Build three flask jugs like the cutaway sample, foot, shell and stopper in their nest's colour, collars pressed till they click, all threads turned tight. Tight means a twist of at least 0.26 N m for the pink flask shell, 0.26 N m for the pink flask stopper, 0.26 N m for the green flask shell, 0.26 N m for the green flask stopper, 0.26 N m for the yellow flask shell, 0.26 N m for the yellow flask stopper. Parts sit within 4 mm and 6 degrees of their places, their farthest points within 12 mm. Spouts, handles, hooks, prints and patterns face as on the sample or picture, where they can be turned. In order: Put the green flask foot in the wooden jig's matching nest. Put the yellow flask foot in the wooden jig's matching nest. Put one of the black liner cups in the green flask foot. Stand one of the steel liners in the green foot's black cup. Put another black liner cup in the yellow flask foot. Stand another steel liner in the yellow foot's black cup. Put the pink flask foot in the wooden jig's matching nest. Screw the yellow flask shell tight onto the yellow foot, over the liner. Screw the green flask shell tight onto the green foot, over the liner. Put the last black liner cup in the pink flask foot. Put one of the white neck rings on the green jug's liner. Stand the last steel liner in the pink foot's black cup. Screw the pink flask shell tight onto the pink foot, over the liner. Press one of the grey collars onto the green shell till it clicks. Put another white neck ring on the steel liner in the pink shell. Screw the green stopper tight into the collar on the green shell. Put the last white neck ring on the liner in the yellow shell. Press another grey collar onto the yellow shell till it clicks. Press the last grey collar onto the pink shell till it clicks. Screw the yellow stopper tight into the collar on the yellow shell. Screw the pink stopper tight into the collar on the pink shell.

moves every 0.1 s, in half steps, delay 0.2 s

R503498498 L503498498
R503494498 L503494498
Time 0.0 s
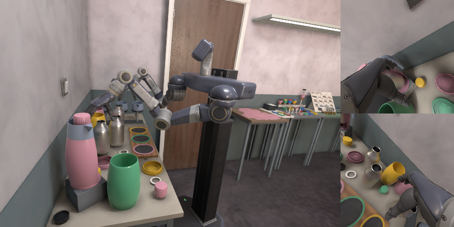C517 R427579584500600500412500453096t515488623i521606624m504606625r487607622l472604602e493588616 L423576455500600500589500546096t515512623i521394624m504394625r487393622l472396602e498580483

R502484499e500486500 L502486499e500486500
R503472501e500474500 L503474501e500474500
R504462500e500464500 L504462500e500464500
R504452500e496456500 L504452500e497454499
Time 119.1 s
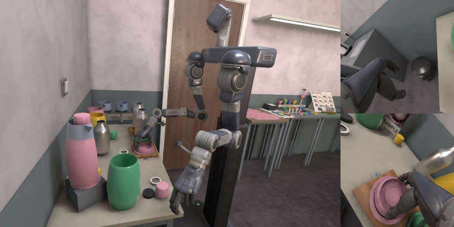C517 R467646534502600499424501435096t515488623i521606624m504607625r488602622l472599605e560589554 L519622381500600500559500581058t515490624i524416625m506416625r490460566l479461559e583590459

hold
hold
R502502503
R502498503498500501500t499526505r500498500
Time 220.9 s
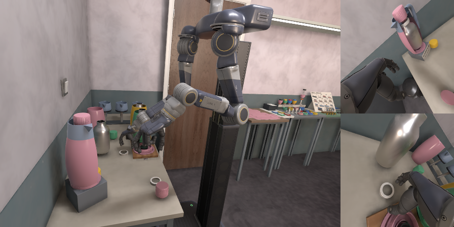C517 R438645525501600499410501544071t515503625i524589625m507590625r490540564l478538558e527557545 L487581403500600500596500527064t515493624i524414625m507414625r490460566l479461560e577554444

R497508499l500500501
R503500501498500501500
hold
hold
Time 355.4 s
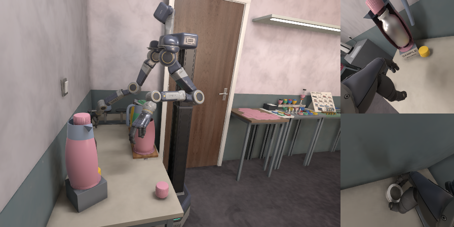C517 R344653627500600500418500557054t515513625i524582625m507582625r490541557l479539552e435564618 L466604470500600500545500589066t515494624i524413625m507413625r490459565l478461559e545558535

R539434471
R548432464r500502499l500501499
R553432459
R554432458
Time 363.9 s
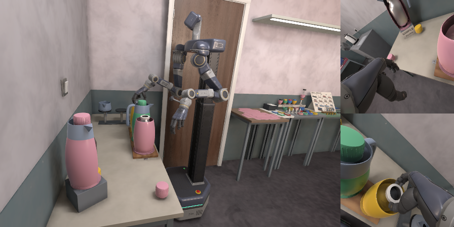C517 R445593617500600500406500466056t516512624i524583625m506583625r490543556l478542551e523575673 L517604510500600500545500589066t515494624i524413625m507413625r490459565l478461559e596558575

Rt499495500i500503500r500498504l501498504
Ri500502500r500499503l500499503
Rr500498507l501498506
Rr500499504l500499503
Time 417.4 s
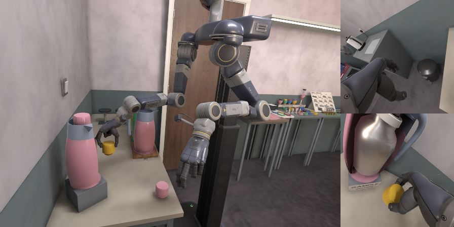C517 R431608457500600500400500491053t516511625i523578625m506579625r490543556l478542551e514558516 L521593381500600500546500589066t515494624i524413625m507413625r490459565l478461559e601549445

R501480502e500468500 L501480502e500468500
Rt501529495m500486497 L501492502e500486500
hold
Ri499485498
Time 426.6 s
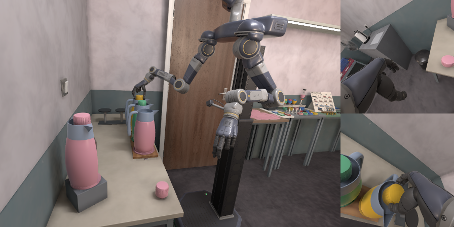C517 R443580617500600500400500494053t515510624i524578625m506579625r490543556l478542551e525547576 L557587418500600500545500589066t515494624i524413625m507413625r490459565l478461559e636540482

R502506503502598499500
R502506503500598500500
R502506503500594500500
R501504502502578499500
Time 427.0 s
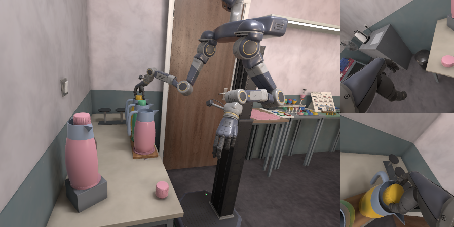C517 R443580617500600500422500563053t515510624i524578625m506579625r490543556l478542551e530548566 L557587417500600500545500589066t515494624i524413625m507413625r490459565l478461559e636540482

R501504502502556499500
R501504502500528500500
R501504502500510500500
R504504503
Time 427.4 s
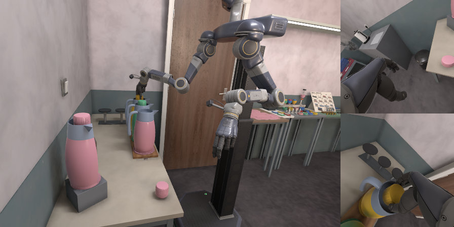C517 R443580617499600500463500593053t514510624i524578625m506579625r490543556l478542551e524543560 L557587417500600500545500589066t515494624i524413625m507413625r490459565l478461559e636540482

Rt505530495
Rt503523497i498488498m500490498
Rt501508500i499496500m500496500
R501502502t499499500i500501500m500501500
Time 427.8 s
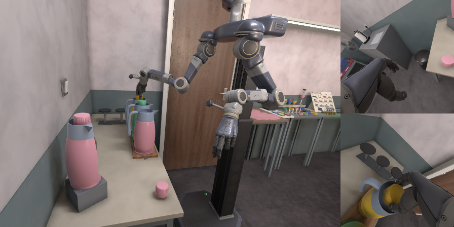C517 R444580618499600500464500593053t515510624i524578625m506579625r490543556l478542551e524543560 L557587418500600500545500589066t515494624i524413625m507413625r490459565l478461559e636540482

Rt499498500i500502500m500502500
Rt499498500i500503500m500504500
Rt500497500i500504500m500504500
Rt500495500i500508500m500508500r500498504l500498504
Rt501497500m500506500r500499504l500499503
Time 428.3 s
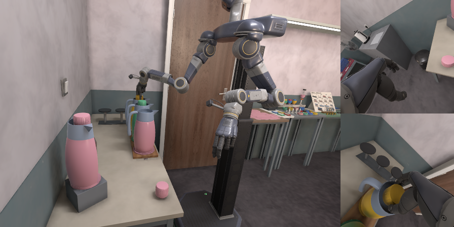C517 R443580618500600500465500594060t514507625i524581625m506582625r490543556l478542551e524543560 L557587418500600500545500589066t515494624i524413625m507413625r490459565l478461559e636540482

Rt501500500r500498507l501498505
Rr500499504
Rr500500503l500500502
Rt500501500r500500502l500500502
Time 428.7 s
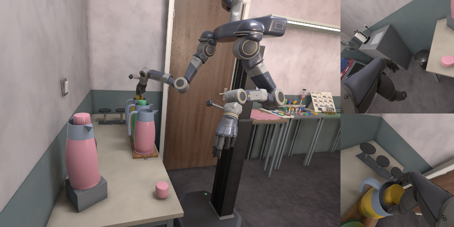C517 R443580618500600500465500594069t515504625i524588625m506588625r490541562l478540555e524543560 L557587418500600500545500589066t515494624i524413625m507413625r490459565l478461559e636540482

R503498501r500500502
R503496501r500500502l500500502
R503496501500496500500r500500502l500500502
R502498499500480500500
R500500500500460500500
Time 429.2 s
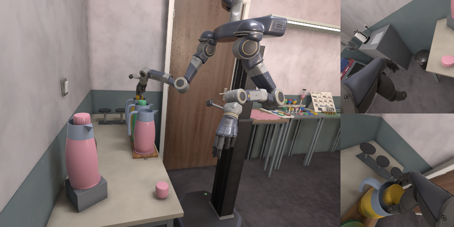C517 R444580618500600500464500593068t515505625i524588625m506588625r490541565l478540558e524543560 L557587418500600500545500589066t515494624i524413625m507413625r490459565l478461559e636540482

R501498502500434500500
R503498501500414500500
R503498501498404501500
R501500502498402501500
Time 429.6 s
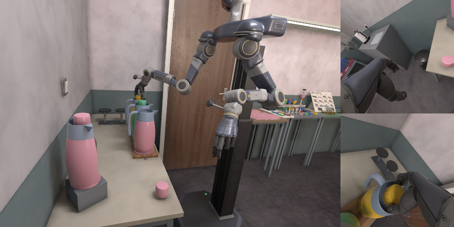C517 R443580617500600500432500573068t515505625i524588625m506588625r490541566l478539559e528546562 L557587418500600500545500589066t515494624i524413625m507413625r490459565l478461559e636540482

R500500500498404501500
R501498497499404503500e463488541
R501498497499402503500
R502498499498402501500
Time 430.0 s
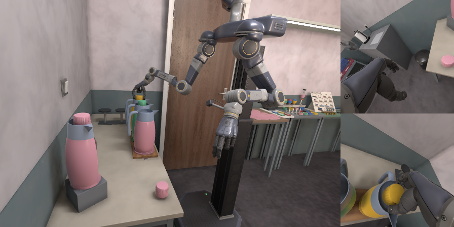C517 R443580617501600500400501508068t515505625i524588625m506588625r490541566l478539559e529549571 L557587418500600500545500589066t515494624i524413625m507413625r490459565l478461559e636540482

R504498500498402501500
R504498500499406503500t500504500i500495500m500496500
R504498503501424502500t500511500i500489500m500488500
R503498501500448500500t500511500
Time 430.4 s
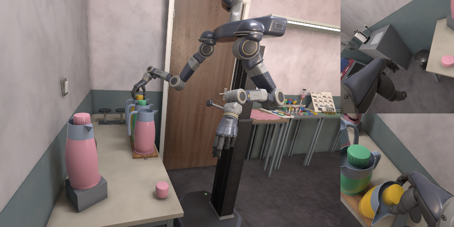C517 R443580617500600499421500439068t515505625i524588625m506588625r490541566l478539559e517543583 L557587418500600500545500589066t515494624i524413625m507413625r490459565l478461559e636540482

R503498498500474500500t500498500i500495500m500495500
R503498498500494500500t500506500m500498499
R502498499500518500500t500523497i499491499m500492498r500500497l501500498
R501500502500538500500t501537492i498485498m500486496
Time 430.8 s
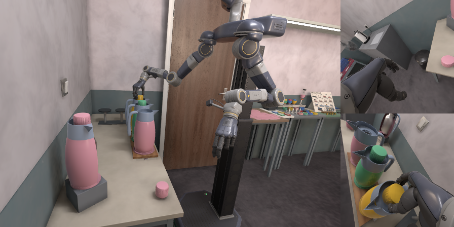C517 R444580617500600499445499416057t516508625i524580625m506580626r490541566l478539559e511537592 L557586418500600500545500589066t515494624i524413625m507413625r490459565l478461559e636540482

R501500502500546500500t503539491i498482497m500483495r500500497l501500497e521522463
R503502501500548500500t503539490i498479496m499480494r500500497
R500502500500564500500l501500498
R500502500502580499500t503537491i498480497m500481495r500500497l500500498
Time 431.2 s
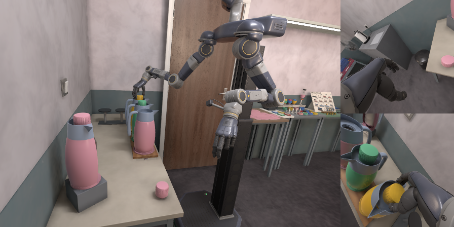C517 R443580617500600499425499434053t515512625i524579625m506580625r490541563l479540557e514540587 L557587418500600500545500589066t515494624i524413625m507413625r490459565l478461559e636540482

R501502502502586499500t503534492i498482497m500483496r500500497l500500498
R501502502500588500500t503531493i498484497m500484496l500500498
R502502503500588500500t503528495i498486498m500486497r500501497l500501498e542516451
R502502503500588500500t503525496i499488498m500488497l500501498
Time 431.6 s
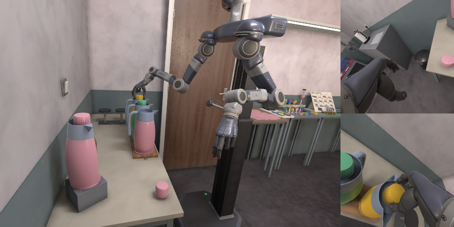C517 R443580617500600500401500488053t515511625i524579626m506579625r490541559l479540554e524547577 L557587418500600500545500589066t515494624i524413625m507413625r490459565l478461559e636540482

R502502503502588499500t502524496
R502502503502588499500t501523497i499489499m499489498r499501499l500501499
R501502502500588500500r499501499l500501499
R501502502500586500500t502528495i498487498m500488497
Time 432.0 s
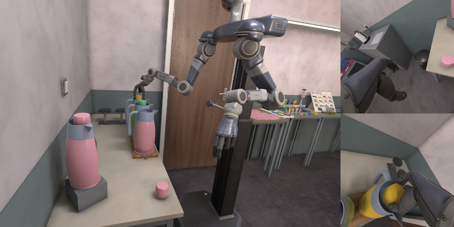C517 R443580617500600500415500552053t516511624i524579625m506579625r490541557l479541552e530549567 L557587418500600500545500589066t515494624i524413625m507413625r490459565l478461559e636540482

R502502503500572500500t503531494i498486498m500487497r500501499
R502502503499552498500t503533493i498485497m500486496
R502502503499528498500t503534493m500485496
Rt503533493
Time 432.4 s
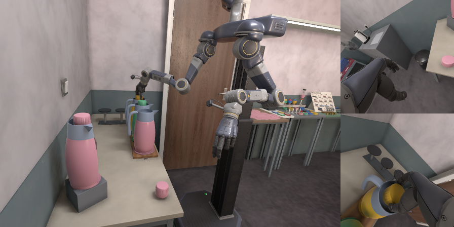C517 R443580617499600500457499590053t515510624i524578626m506579625r490543556l478542551e526545560 L557587417500600500545500589066t515494624i524413625m507413625r490459565l478461559e636540482

hold
Rt503532494m499486497
Rt502524497i499489499m500490498
R503500501t501508500i500496500m500496500
Rt500499500i500501500m500501500
Rt500498500i500502500m500502500
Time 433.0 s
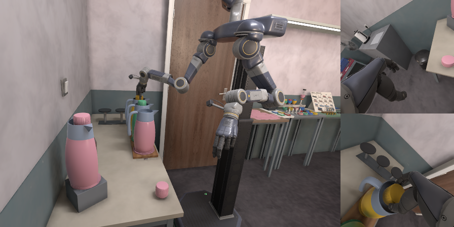C517 R443580618500600500464500593053t515510625i524578625m506579625r490543556l478542551e524543560 L557587418500600500545500589066t515494624i524413625m507413625r490459565l478461559e636540482

Rt500498500i500504500m500504500
Rt500497500i500504500m500504500
R501500502t500495500i500508500m500507500r500500503l500500503
Rt500497500r500499504l500499503
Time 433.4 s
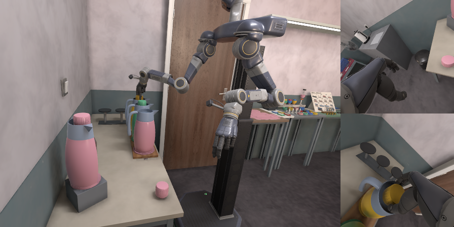C517 R443580618500600500464500593059t515507625i524581626m506581625r490543556l478542551e524543560 L557587418500600500545500589066t515494624i524413625m507413625r490459565l478461559e636540482

Rt500500499r500498507l501498506
Rt500501500r500499504l500499503
Rt500501500r500501503l500500503
R503498501r500500502l500500502
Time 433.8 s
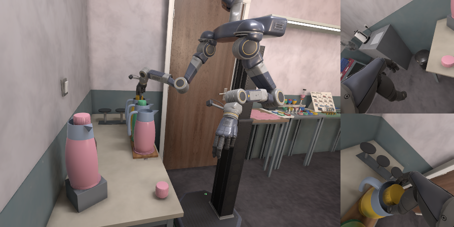C517 R443581618500600500464500593069t515504624i524588626m506588625r490541560l478540555e524543560 L557587418500600500545500589066t515494624i524413625m507413625r490459565l478461559e636540482

Rt500501500r500500502
R503498501
R503498501500498500500r500499501l501500501
R502498499500480500500r500499501
R500498500500460500500r500499501l500499501
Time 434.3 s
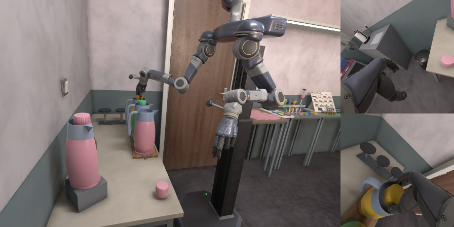C517 R443580618500600500464500593068t515505624i524588626m506588625r490541565l478540558e524543560 L557587418500600500545500589066t515494624i524413625m507413625r490459565l478461559e636540482

R501498502500434500500l500499501
R503500501498414501500
R503500501498404501500
R501498502499402503500e497508536
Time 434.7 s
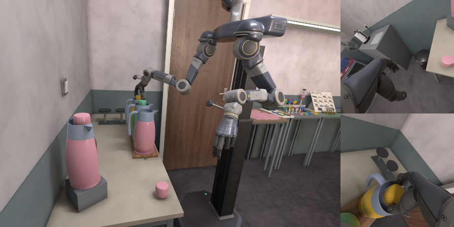C517 R443580617501600500432501573068t515505624i524588626m506588625r490540566l478539560e528546562 L557587418500600500545500589066t515494624i524413625m507413625r490459565l478461559e636540482

R500498500499402503500
R499498498498404501500
R502498499498404501500
R503498498499402503500
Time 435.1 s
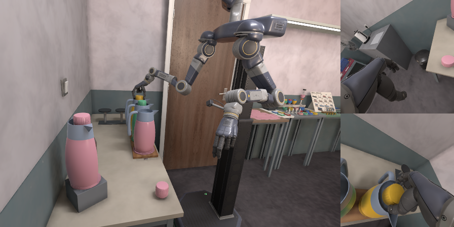C517 R443580617500600500400500508068t515505624i524589626m506588625r490540566l479539560e528548570 L557587418500600500545500589066t515494624i524413625m507413625r490459565l478461559e636540482

R503498498499402503500
R503498501498406501500t500504500i500497500m500496500
R504498503500424500500t500512500i500489500m500488500e453456552
R504498500500448500500i500489500m500489500
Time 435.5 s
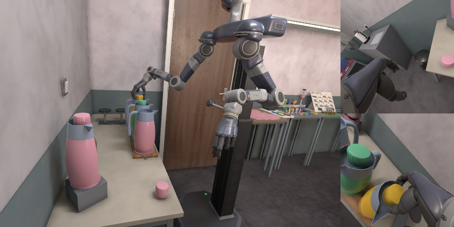C517 R443580617500600500421500439068t515505624i524588626m506588625r490540566l479539560e518543583 L557587418500600500545500589066t515494624i524413625m507413625r490459565l478461559e636540482

R503496498500472500500t500503500i499500500m500500499
R502498499500492500500t500517498i499497499m500496498r500500498l500501498
R502500499500510500500t501531494i499489498m500489496r500500497l501500497
R502500499500520500500t502535492i499484498m500484496r500500497l501500497
